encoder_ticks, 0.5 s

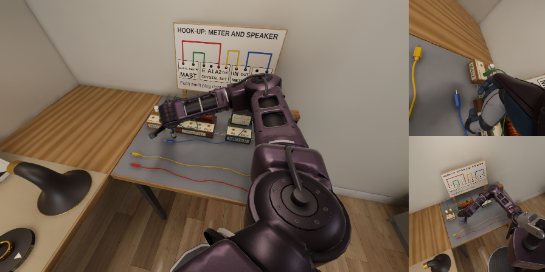R joints 82 61 -101 108 41 -67 72, 520 -282 67, -4 -15 -99, 98 -21 -1, 20, tips 14 16 91, 14 62 91, 6 37 62, -8 34 55, -18 32 50. Torso joints 642. Base. Head -46 49. Camera 105 -59 559, 46 -47 -75, -72 -70 0
2979,2737,901,3276,2517,1283,2863,20,14,16,91,14,62,91,6,37,62,-8,34,55,-18,32,50,642,0,0,2048,1527,2602

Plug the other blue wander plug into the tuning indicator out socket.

2922,2754,962,3299,2517,1224,3162,20,13,16,90,13,62,91,6,37,62,-8,34,56,-17,32,50,643,0,0,2048,1527,2602
